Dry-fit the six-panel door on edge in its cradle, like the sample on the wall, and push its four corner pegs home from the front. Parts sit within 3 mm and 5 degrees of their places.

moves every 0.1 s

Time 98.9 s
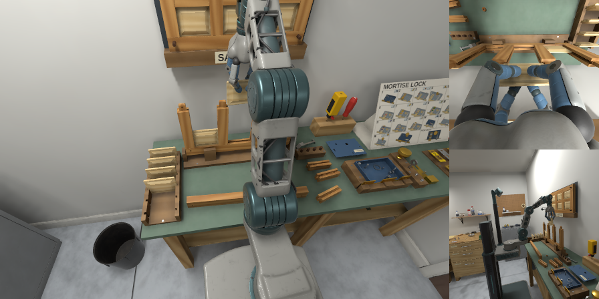C548 R516589402500600503420498561022t500479656i522500656m500520657r480500656e525556336 E491549

R499505501498500500500i479499489m503480489r519499489
R500507502497500500500i479499489m503480490r519499490
R500512501i479499489m503480490r519499490
R500519500i479499489m503480490r519499490
R500526499i479499489m503480490r519499490
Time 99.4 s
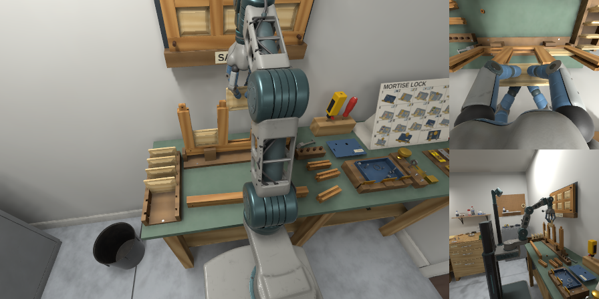C548 R516596402500600500420500561022t500479656i522500656m500520657r480500656e525556336 E491549

R500530500i479499489m503480489r519499489e497496488
R500533500i479499489m503480489r519499489
R500534500i479499488m503480489r519499489
R501533500i479499489m503480490r519499490
R500533500i479499489m503480490r519499490
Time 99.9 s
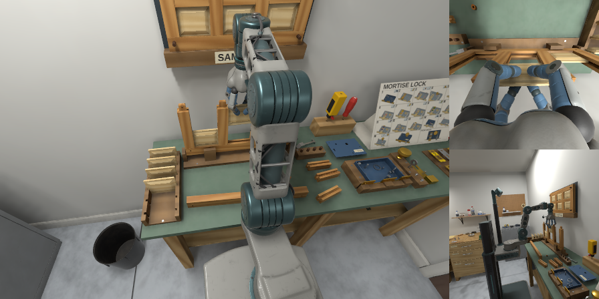C548 R516615402500600500420500561022t500479656i522500656m500520657r480500656e524555331 E491549

R500534499i479499489m503480490r519499490
R500534499i479499488m503480489r519499489
R501533500t501513494i478499488m503480489r519499489
R500533500t501513494i478499488m503480489r519499489
R500532500t501513494i478499489m503480490r519499490
